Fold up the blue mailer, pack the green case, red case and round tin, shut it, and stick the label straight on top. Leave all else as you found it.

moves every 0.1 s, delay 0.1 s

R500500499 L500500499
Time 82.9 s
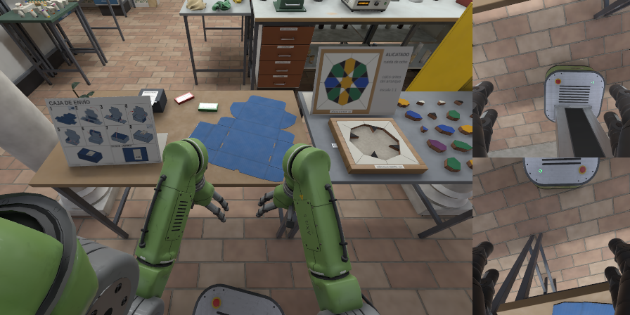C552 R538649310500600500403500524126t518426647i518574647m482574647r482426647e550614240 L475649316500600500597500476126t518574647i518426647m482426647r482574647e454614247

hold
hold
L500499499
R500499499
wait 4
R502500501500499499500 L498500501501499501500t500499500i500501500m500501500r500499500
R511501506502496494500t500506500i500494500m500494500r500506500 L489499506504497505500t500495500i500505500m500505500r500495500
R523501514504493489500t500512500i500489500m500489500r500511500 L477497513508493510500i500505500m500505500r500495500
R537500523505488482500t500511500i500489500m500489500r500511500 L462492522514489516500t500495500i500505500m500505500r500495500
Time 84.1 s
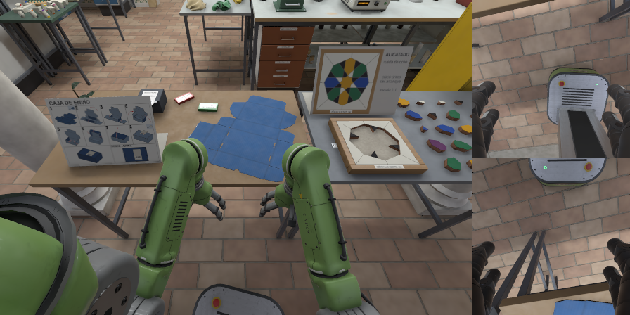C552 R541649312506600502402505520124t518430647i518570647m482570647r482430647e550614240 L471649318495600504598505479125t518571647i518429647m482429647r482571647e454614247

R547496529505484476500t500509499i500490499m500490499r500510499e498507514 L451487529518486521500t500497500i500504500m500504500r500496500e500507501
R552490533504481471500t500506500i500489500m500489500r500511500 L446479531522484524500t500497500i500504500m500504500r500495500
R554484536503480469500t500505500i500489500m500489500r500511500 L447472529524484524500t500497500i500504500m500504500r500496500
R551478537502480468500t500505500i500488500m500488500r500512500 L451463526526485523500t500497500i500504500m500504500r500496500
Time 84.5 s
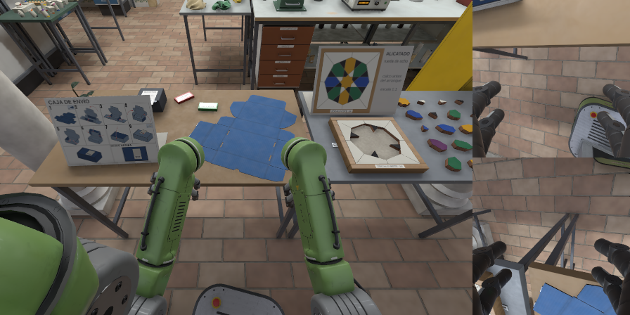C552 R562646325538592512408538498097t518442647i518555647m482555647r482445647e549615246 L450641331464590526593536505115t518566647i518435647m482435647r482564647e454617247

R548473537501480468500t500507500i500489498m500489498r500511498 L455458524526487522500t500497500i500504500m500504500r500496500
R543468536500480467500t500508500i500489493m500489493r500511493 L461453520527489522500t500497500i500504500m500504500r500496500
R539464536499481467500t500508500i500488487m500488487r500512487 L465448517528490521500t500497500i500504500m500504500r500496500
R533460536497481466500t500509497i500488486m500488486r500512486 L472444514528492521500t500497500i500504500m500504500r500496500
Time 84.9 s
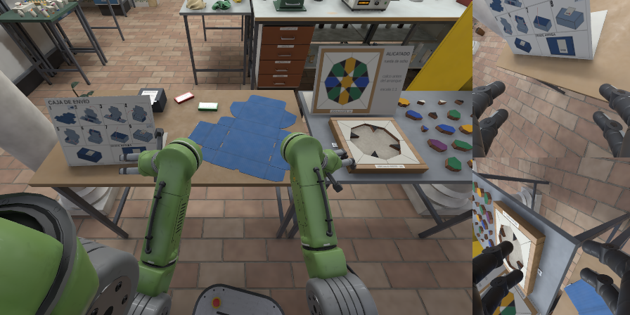C552 R585632343572563528443577471070t518452647i518538640m482538640r482462640e548618253 L430620342432556547573553542105t518561647i518441647m482441647r482559647e454624249

R528457536495482466500t500509493i500496493m500496493r500504493 L478442511528494520500t500497500i500504500m500504500r500496500
R522455536494483465500t500509490i500496496m500496496r500504496 L486441509528497520500t500497500i500504500m500504500r500496500
R516453536493483465500t500511487 L492439507528499520500t500497500i500504500m500504500r500496500
R509452535492483465500t500510495i500496498m500496498r500504498 L500440504526501519500t500496500i500504500m500504500r500496500
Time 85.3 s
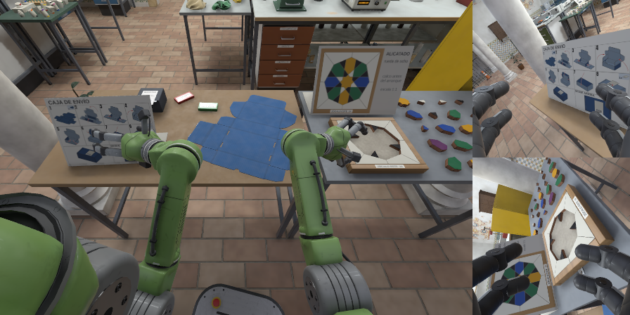C552 R594615357585532541487589456052t518463638i518531632m482531632r482469632e548618258 L423598347420520556557550565097t518558647i518445647m482445647r482555647e455627250

R503453534491484465500t500510500i500485494m500485494r500515494 L507441502525504519500t500496500i500504500m500504500r500496500
R497456534490486464500t500497501i500500499m500500499r500500499 L514443502524506519500t500496500i500504500m500504500r500495500
R492458534489487464500t500498496i500504501m500504501r500496501 L520446501523508519500t500497500i500505500m500505500r500495500
R487461534488487464500t500498497 L528449501521510519500t500497500i500505500m500505500r500495500
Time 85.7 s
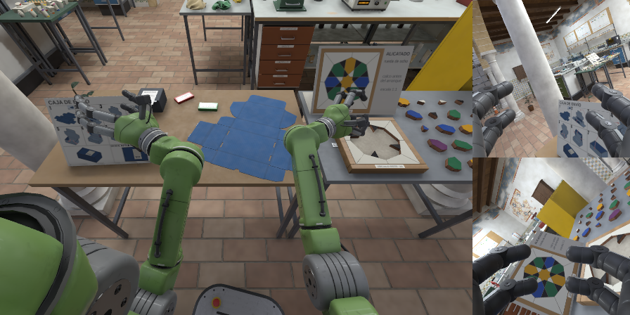C552 R595595373583498556539574445039t518470635i518524629m482524629r482476629e549617262 L426572348423479560550539577088t518553647i518449647m482449647r482550647e455631251

R482464533488487463500t500501497 L534454501519513520500t500497500i500505500m500505500r500495500
R478470532488488463500 L540459501517515519500t500496500i500505500m500505500r500495500
R475475531487489463500 L545465501515516519500t500496500i500505500m500505500r500495500
R473480530487489463500 L550471502512517519500t500496500i500505500m500505500r500495500
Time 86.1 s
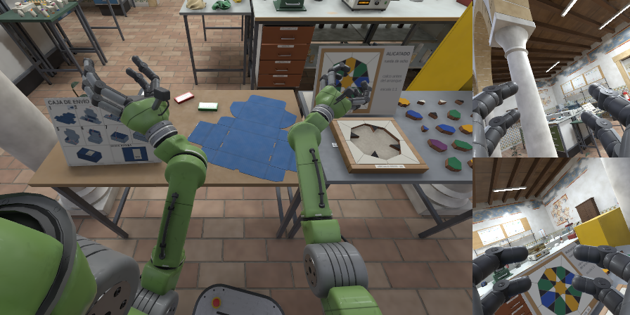C552 R587581387564471572577531444044t518470631i518530630m482530630r482470630e550616267 L442553349444446563556532577078t518549647i518455647m482455647r482544647e455633252

R471486529486489463500 L554478503509518519500t500496500i500505500m500505500r500495500
R470492528486490463500 L558486504506519519500t500496500i500505500m500505500r500495500
R469497526486490463500e505491508 L560494505503520519500t500496500i500505500m500505500r500495500
R469504524486490463500 L563502505500521519500t500495500i500505500m500505500r500495500
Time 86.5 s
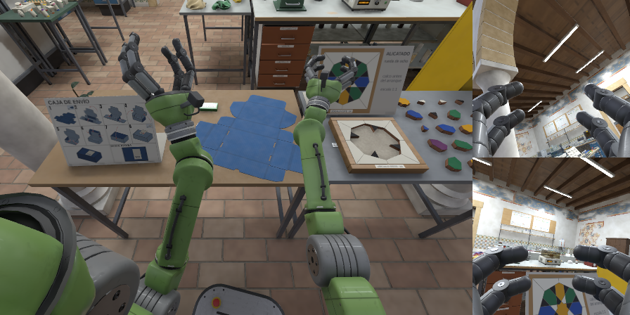C552 R572576402531462587585469457044t518470631i518530630m482530630r482470630e552614271 L469545351482427566566541563066t518543647i518462647m482462647r482538647e455636252

R470510522486491463500 L563509506497521518500t500495500i500505500m500505500r500495500
R472517520486491463500 L563517506494520518500t500495500i500505500m500505500r500495500
R475522518485491464500 L562525507492520518500t500495500i500505500m500505500r500495500e499499497
R479528514484490464500 L561533506489519518500t500495500i500505500m500505500r500495500e497493495
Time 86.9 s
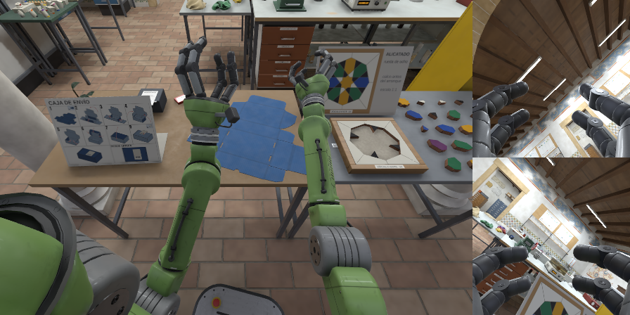C552 R560583412502473596559423477044t518470631i518530630m482530630r482470630e554614275 L496552354519432571568561540054t518537647i518467647m482467647r482532647e455636251

R482532511485490464500 L558539505487518518500t500495500i500505500m500505500r500495500
R488536506485490464500 L554545502485516517500t500495500i500505500m500505500r500495500
R492540503484489466500 L549551502483515517500t500495500i500505500m500505500r500495500
R497542499484489467500 L545555500481513517500t500494500i500505500m500505500r500495500
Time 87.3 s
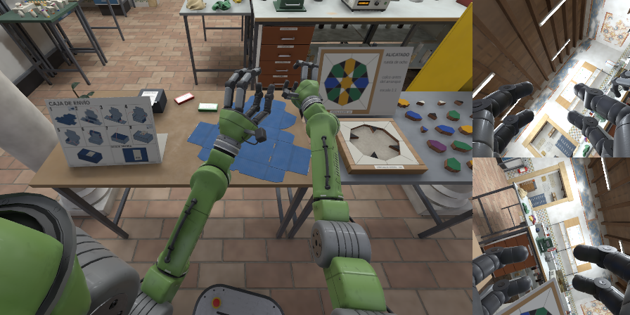C552 R554598415483496598520402500044t518470631i518530630m482530630r482470630e556616278 L517569356546452575559580515043t518532647i518472647m482472647r482527647e453630248

R502542496485489468500 L539557499480510516500t500494500i500505500m500505500r500495500
R505537494486490473500 L530553498482508514500t500494500i500505500m500505500r500495500e497471497
R507531493488492478500 L521546497485506512500t500494500i500505500m500505500r500495500e500490501
R508529492489493480500e503496503 L516543497485504511500t500494500i500505500m500505500r500495500e501497503
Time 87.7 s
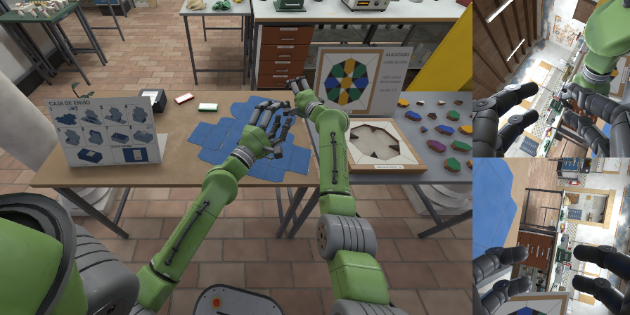C552 R555618414473529592473406522044t518470631i518530630m482530630r482470630e559614281 L533595356564486575539591484028t518523647i518479647m482479647r482521647e450615245

R513533487486491477500e502499503 L515551494483502513500t500494500i500505500m500505500r500495500e501498503
R519540482483489473500 L513561492480501516500t500494500i500505500m500505500r500495500e501504504
R526543476481487471500e508485506 L508567490478499517500t500494500i500506500m500506500r500494500e502512505
R530542472480486472500 L503566488479497518500t500494500i500506500m500506500r500494500e503515506
